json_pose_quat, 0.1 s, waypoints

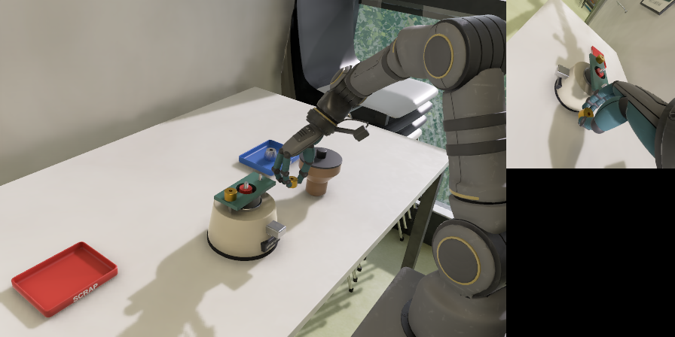R 431 -116 844, 0 1 -100, 53 85 1, 14, tips 13 26 104, 20 51 105, 6 55 105. Base. Camera 27 594 1334, 50 -71 -50, -79 -61 6
{"arm": {"position": [0.431, -0.116, 0.844], "rotation": [0.001, -0.275, -0.961, -0.003], "gripper": 0.014, "thumb": [0.013, 0.026, 0.104], "index": [0.020, 0.051, 0.105], "middle": [0.006, 0.055, 0.105]}, "base": [0.000, 0.000, 0.000]}

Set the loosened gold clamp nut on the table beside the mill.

{"arm": {"position": [0.427, -0.119, 0.774], "rotation": [0.002, -0.564, -0.826, -0.002], "gripper": 0.001, "thumb": [0.015, 0.043, 0.098], "index": [0.018, 0.043, 0.103], "middle": [0.005, 0.047, 0.102]}, "base": [0.000, 0.000, 0.001]}
